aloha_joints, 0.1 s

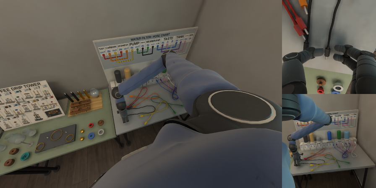R joints 69 37 -108 116 -68 -35 -1, 554 -151 20, 11 -2 -99, -96 24 -11, 26, tips 0 -25 159, 15 23 160, -15 23 160. Torso joints 875. Base. Head -34 52. Camera 119 -49 903, 51 -35 -79, -57 -82 0
[1.205, 0.653, -1.881, 2.019, -1.191, -0.605, -0.010, 0.17, 0.000, -0.025, 0.159, 0.015, 0.023, 0.160, -0.015, 0.023, 0.160, 0.875, 0.000, 0.000, 0.000, -0.601, 0.901]

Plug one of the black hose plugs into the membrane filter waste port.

[1.211, 0.672, -1.863, 1.977, -1.163, -0.481, -0.184, 0.17, 0.000, -0.026, 0.159, 0.015, 0.024, 0.160, -0.015, 0.024, 0.160, 0.875, 0.000, 0.000, 0.000, -0.601, 0.901]
